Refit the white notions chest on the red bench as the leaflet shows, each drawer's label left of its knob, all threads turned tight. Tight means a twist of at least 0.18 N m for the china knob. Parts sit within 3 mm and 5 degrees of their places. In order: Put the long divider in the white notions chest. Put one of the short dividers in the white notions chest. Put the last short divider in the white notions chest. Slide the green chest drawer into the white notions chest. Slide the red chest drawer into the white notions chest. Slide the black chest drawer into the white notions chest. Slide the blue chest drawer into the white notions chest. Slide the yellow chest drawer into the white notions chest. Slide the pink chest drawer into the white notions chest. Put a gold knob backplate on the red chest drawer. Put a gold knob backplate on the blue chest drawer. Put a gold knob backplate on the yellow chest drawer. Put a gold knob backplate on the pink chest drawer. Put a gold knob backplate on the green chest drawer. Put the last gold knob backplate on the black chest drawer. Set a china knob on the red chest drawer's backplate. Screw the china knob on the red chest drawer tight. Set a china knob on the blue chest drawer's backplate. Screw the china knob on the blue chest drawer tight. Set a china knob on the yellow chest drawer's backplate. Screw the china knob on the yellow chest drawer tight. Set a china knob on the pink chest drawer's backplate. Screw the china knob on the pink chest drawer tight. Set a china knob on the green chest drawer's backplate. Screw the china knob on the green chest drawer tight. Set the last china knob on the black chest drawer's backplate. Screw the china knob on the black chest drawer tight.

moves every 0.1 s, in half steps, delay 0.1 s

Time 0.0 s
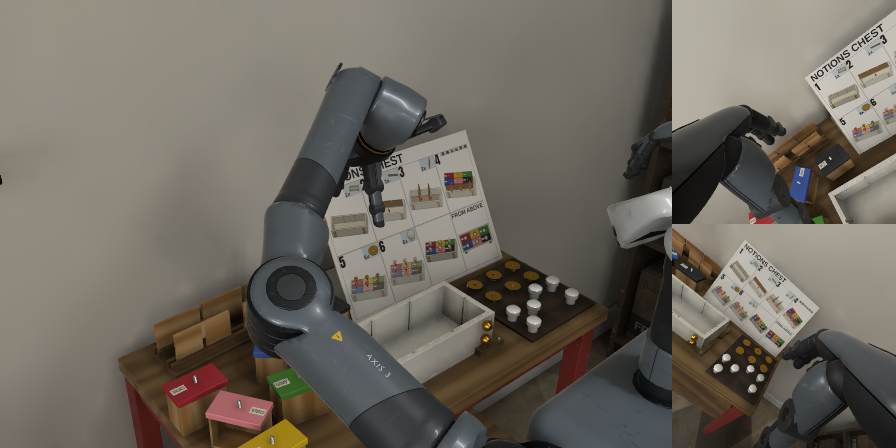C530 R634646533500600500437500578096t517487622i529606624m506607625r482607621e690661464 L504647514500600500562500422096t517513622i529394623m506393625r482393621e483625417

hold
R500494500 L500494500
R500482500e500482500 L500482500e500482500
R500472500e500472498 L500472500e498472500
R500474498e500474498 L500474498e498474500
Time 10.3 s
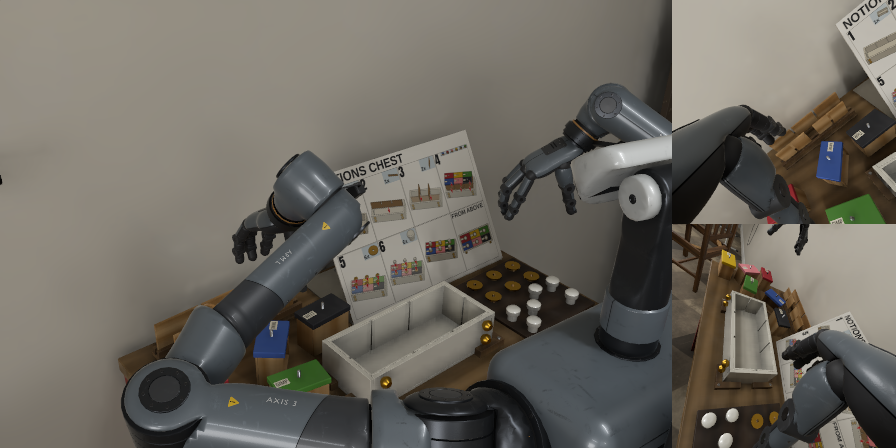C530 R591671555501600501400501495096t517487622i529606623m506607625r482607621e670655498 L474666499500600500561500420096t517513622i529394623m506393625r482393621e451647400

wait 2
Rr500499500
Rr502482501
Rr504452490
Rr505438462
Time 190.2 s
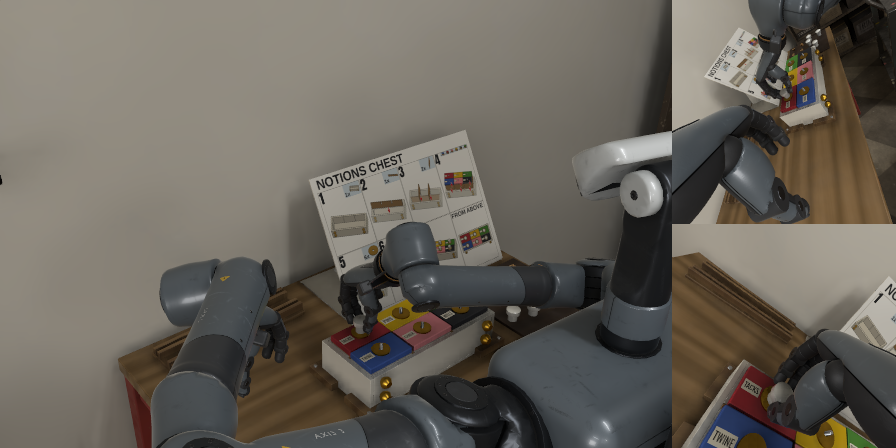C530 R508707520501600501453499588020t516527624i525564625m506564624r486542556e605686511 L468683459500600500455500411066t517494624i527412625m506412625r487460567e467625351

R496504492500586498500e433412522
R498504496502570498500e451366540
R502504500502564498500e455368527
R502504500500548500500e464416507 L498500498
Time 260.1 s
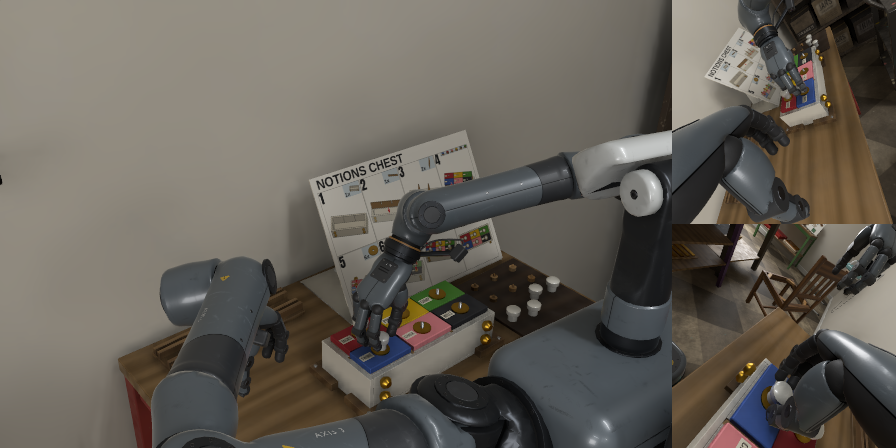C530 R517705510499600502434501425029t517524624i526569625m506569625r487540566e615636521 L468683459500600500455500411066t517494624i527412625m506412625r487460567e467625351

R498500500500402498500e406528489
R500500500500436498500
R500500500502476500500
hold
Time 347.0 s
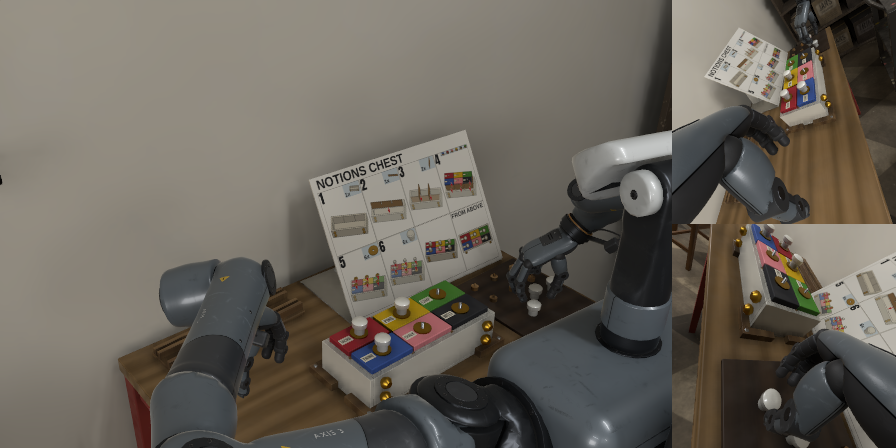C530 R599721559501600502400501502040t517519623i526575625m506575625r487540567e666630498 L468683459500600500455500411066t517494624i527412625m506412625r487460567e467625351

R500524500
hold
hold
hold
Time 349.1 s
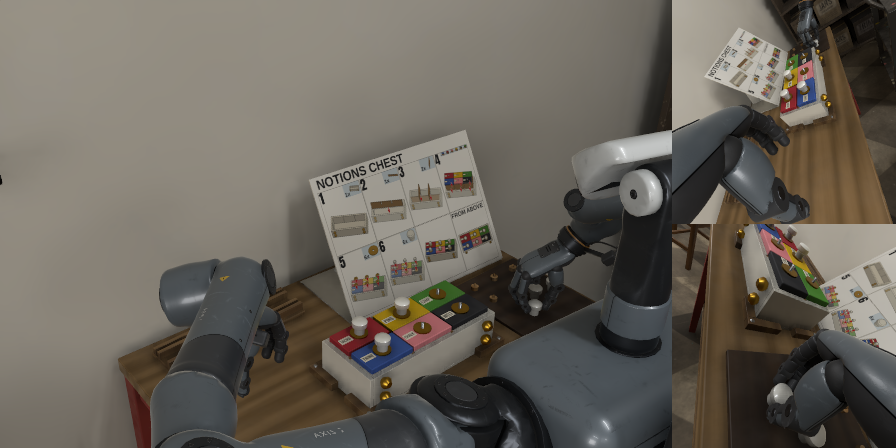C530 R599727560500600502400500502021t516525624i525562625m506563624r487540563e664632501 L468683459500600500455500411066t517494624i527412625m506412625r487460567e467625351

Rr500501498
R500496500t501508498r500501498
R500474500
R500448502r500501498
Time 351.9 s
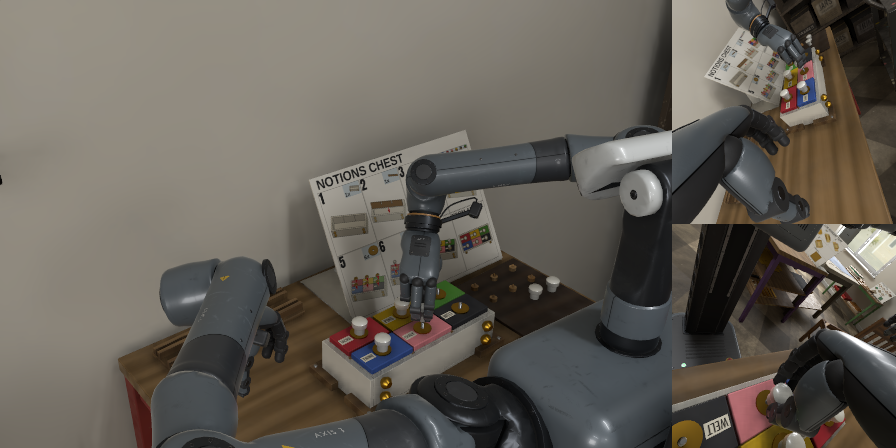C530 R536702524500600501474501403020t517526623i525562625m506563624r486543557e617631520 L469683459500600500455500411066t517494624i527412625m506412625r487460567e467625351

R500502498
R502504496
R500504496
R500502500 L500500498
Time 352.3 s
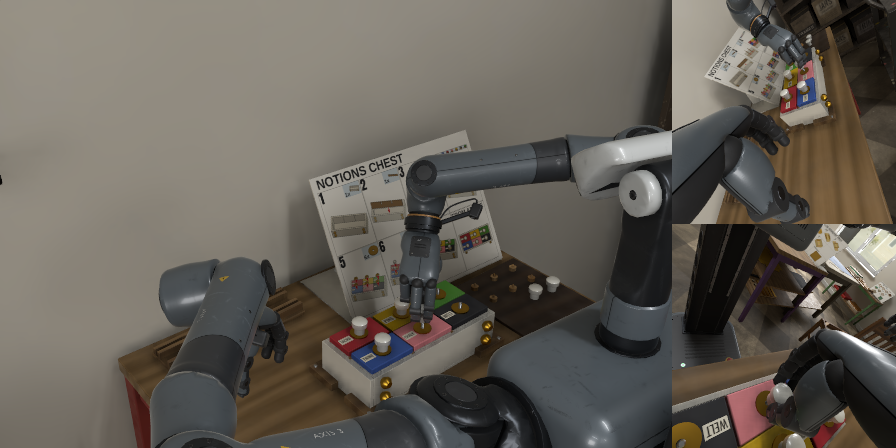C530 R536702523500600501474501403020t517526623i525562625m506563624r486543557e617631520 L468683459500600500455500411066t517494624i527412625m506412625r487460567e467625351

R500504500
R500506500
R500506500
R500506500
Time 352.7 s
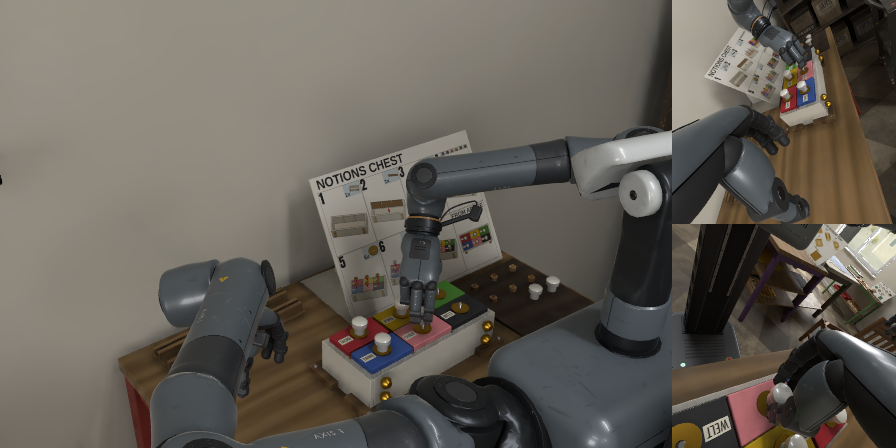C530 R536703523500600501474501403020t517526623i525562625m506563624r486543557e617631520 L468683459500600500455500411066t517494624i527412625m506412625r487460567e467625351

R502508500
R500508500
R500506500
R500504500
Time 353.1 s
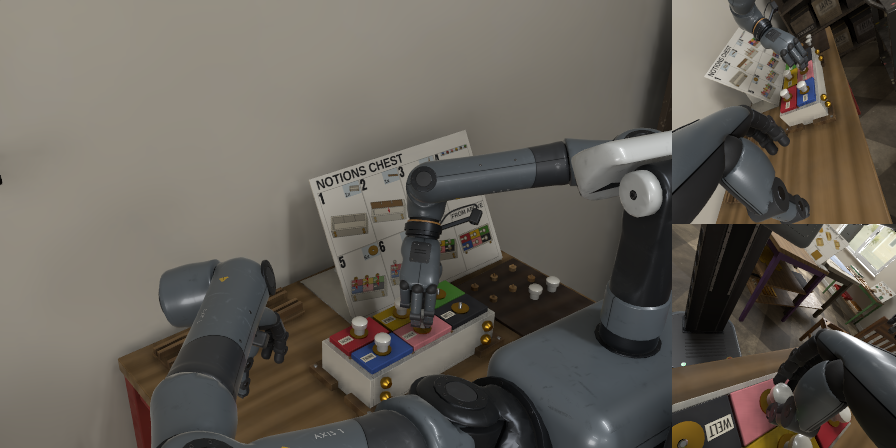C530 R536705523500600501474501403020t517526623i525562625m506563624r486543557e617632520 L468683459500600500455500411066t517494624i527412625m506412625r487460567e467625351

hold
R500502500
L500500502
hold
R500502500502504500500
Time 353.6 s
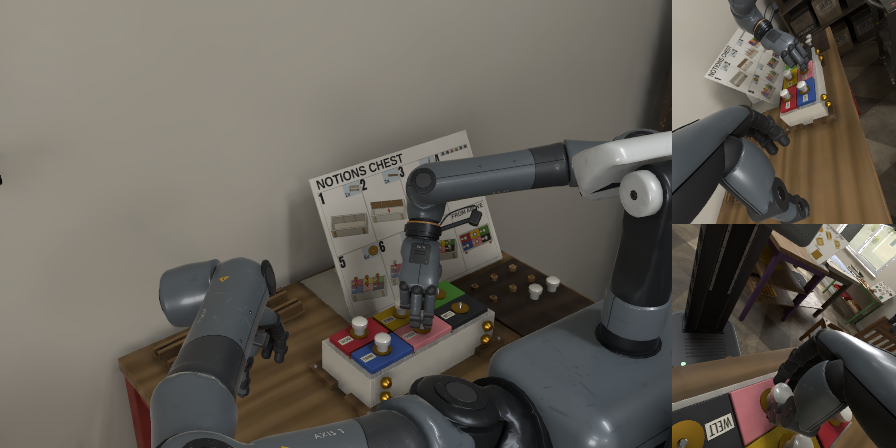C530 R536706523500600501474501403020t517526623i525562625m506563624r486543557e617632520 L468683459500600500455500411066t517494624i527412625m506412625r487460567e467625351

R500502500502528500500t500509498
R500500502500554500500e544482493
R500502502500576500500
R500502502500590500500e567462480
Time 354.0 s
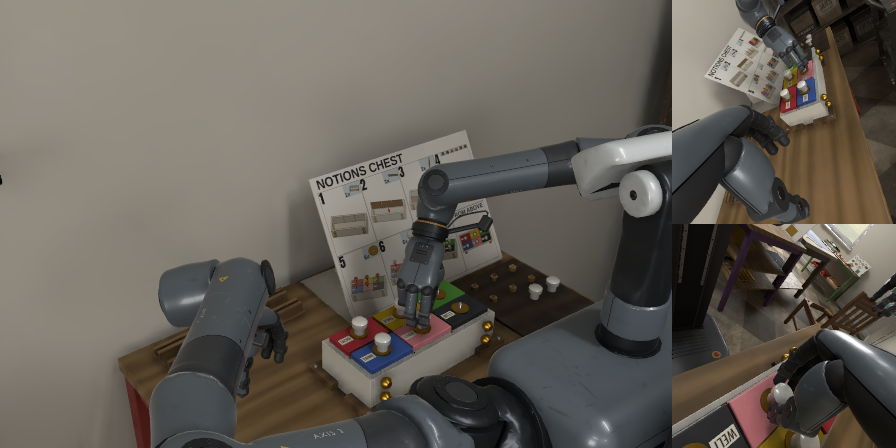C530 R536706524500600502448502415020t516526623i525562625m506563624r486543557e622631519 L468683459500600500455500411066t517494624i527412625m506412625r487460567e467625351

R502502502500594502500
R502502502502592500500
R500502500500572500500e527450475
R500502500500550502500
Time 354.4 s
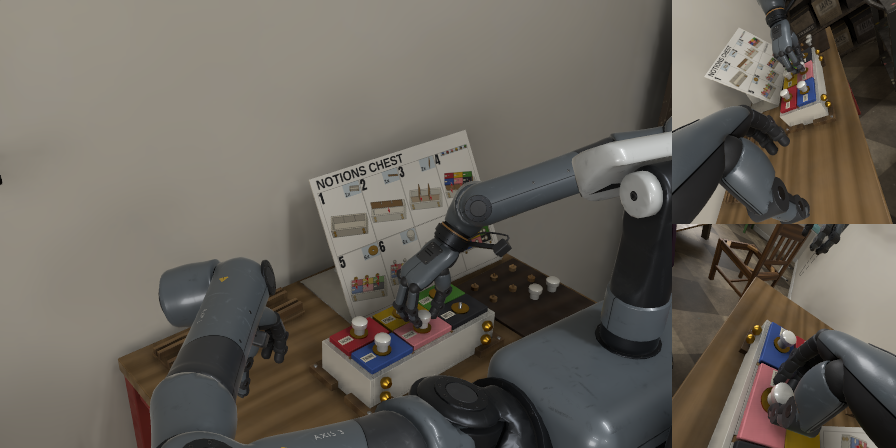C530 R536705524500600502406501466020t515526623i525562625m506563625r486543557e634622514 L468683459500600500455500411066t517494624i527412625m506412625r487460567e467625351

R502502500500542502500
R502502500502540500500t503509499m500496499
R502502502502538500500e487458482
R502502500500538500500e506494494
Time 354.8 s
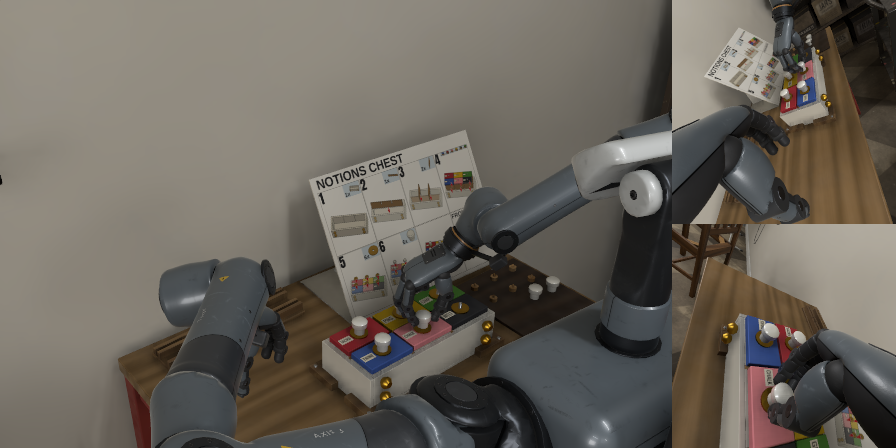C530 R535705524499600502400499497020t516526623i525563625m506563625r486543557e634612510 L468683459500600500455500411066t517494624i527412625m506412625r487460567e467625351

R500502498498538500500e528532509
R500502500500538500500e536552515
R500502500500538500500e530554515
R500502500500540500500
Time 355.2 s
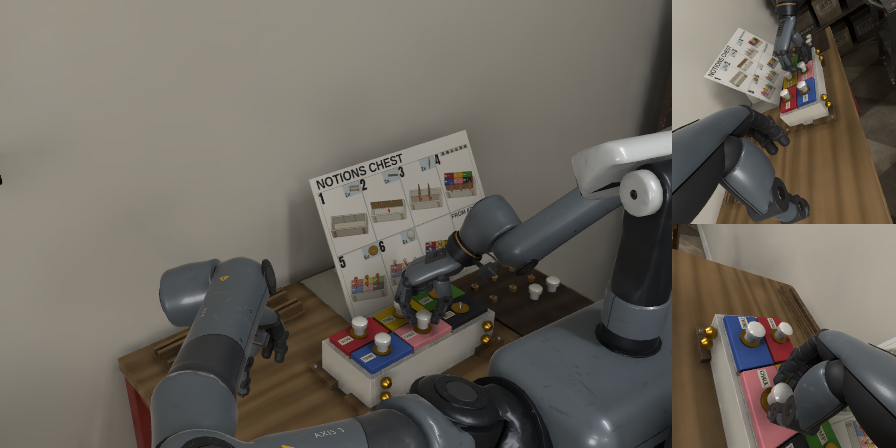C530 R536705523499600501403499525020t516526624i525563625m506563625r486543557e638615510 L468683459500600500455500411066t517494624i527412625m506412625r487460567e467625351

R500502500502560500500
R500502500502584500500
R500502500500594500500e451508518
R500502500500596500500
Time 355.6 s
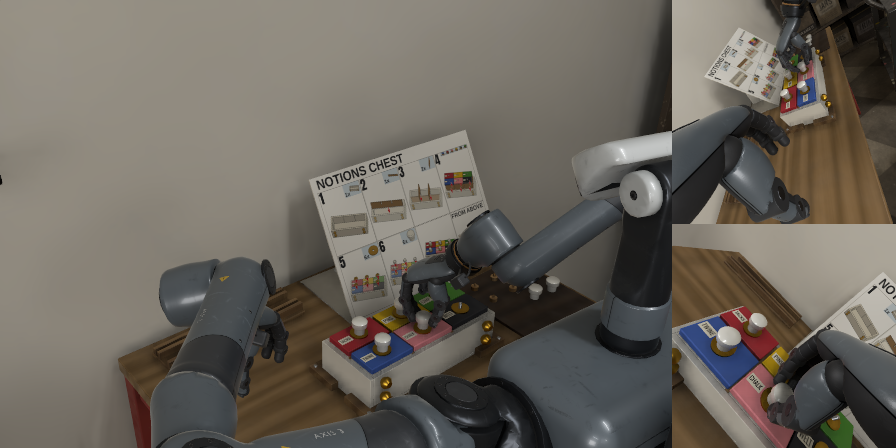C530 R536705523499600501428499569020t516526624i525563625m506563625r486543557e638623513 L468683459500600500455500411066t517494624i527412625m506412625r487460567e467625351

R498502500500598500500
R498502500500598498500e406498513
R498502500500596498500 L500500498
R498502500502596498500e404502501
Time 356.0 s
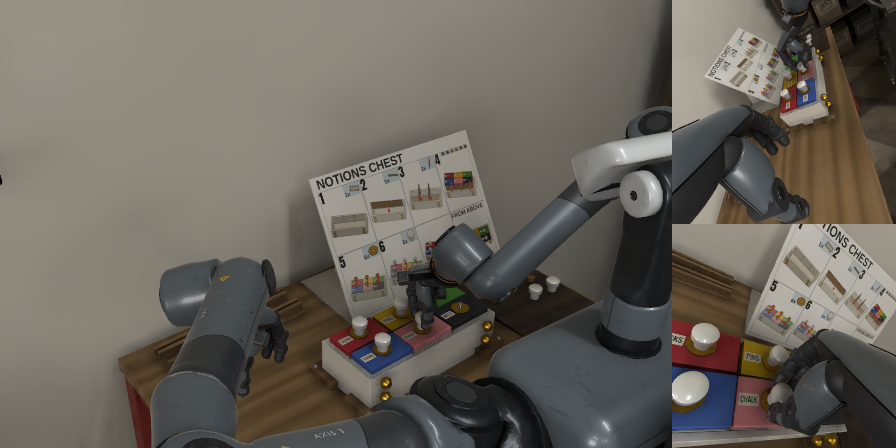C530 R535705523498600501493499600020t516526624i525563625m506563625r486543557e622622517 L468683459500600500455500411066t517494624i527412625m506412625r487460567e467625351

R500502500500596496500e408498493
R500502500500592496500e422498490
R500502498500560498500
R500500498500522498500
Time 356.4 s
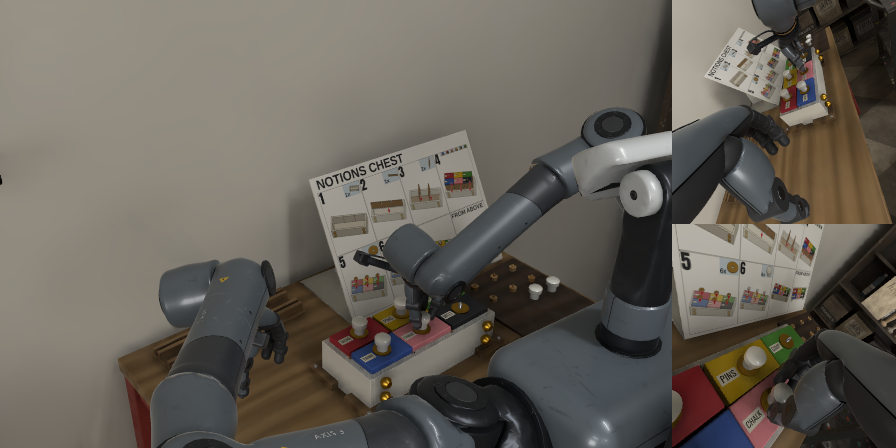C530 R535705524498600502557500582020t516526624i525563625m506563625r486543557e603622516 L468683459500600500455500411066t517494624i527412625m506412625r487460567e467625351

L502498502
R502502498
hold
hold
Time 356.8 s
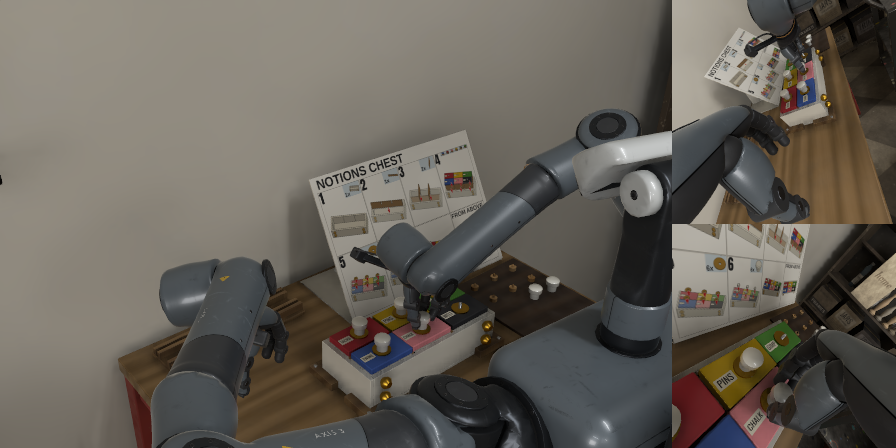C530 R535705523499600502560499580020t517526624i525563625m506563625r486543557e601622516 L468683459500600500455500411066t517494624i527412625m506412625r487460567e467625351

R500500498500494500500t502505499i500496499m500498499
R502498498500484500500t500501500i500499500m500499500
R502498500500460498500t500499500i500501500m500501500
R500496500500436498500t499498500i500501500m500502500e546488503
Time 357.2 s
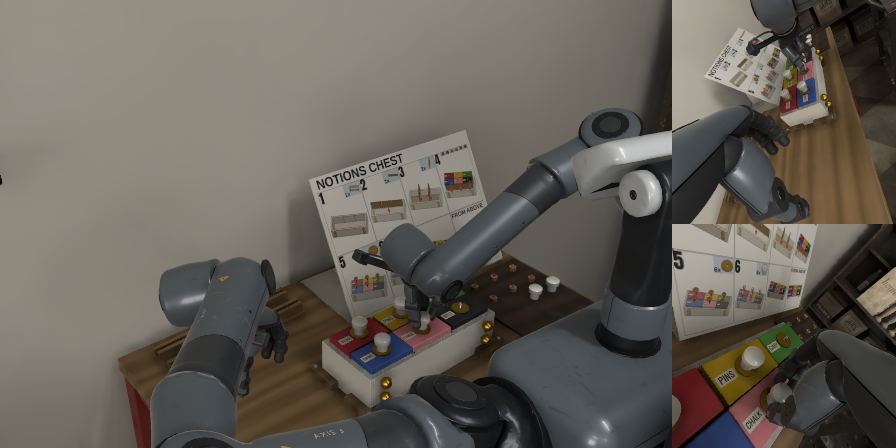C530 R535705523499600502552499585022t517526624i525564625m506564625r486543557e602622516 L468683459500600500455500411066t517494624i527412625m506412625r487460567e467625351

R500496500500416500500t499498500i500502500m500503500
R502498498500402502500t499498500i500502500m500503500e588492501
R504500498498396500500t500496500i500503500m500503500
R502500498498396500500t500499500i500504500m500504500r500499503
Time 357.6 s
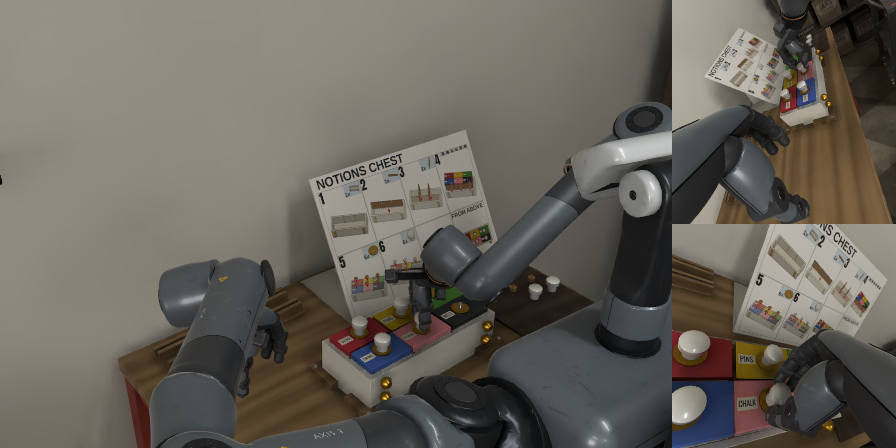C530 R535705523500600501488499599027t517523624i525566625m506567625r486543557e616620517 L468683459500600500455500411066t517494624i527412625m506412625r487460567e467625351

R500500500500396502500e597506485
R502500500500396502500t500502500r500499504
R502498500500402502500r500499504
R502500502498408500500r500499505e527476481
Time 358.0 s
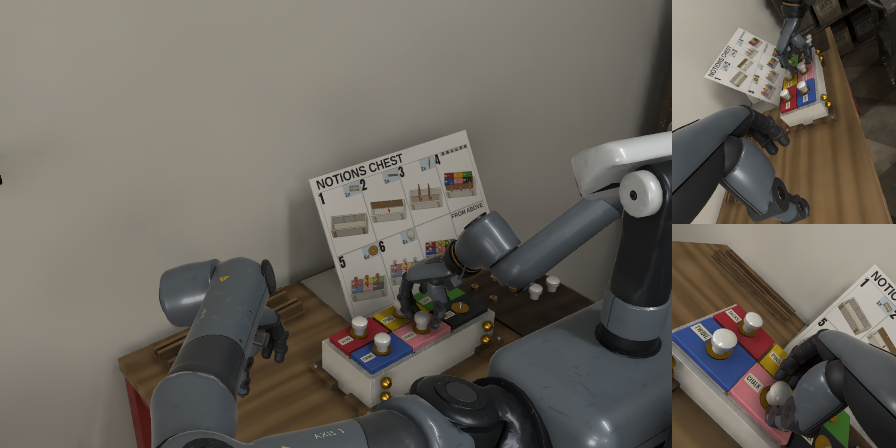C530 R536705523500600502422499562031t517523624i526569625m506570625r487542561e636621514 L468683459500600500455500411066t517494624i527412625m506412625r487460567e467625351

R500500504498422500500m500499500r500499504
R498498504500444502500r500499503e480456485
R500500502500454500500e472456487
R502498504500458500500r500500501e478478495
